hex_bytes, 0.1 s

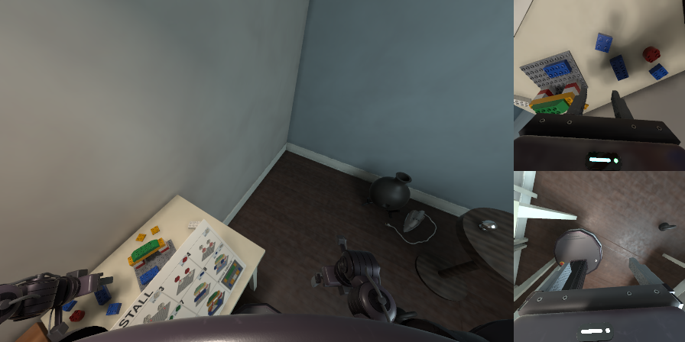R 249 684 117, 0 100 0, 100 0 2, 110. L -517 685 115, -9 95 29, -96 0 -28, 45. Base. Camera 801, 0 75 67, 100 0 0

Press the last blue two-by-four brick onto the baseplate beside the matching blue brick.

8008008008008008000008348AC8BE78780C656965800800800
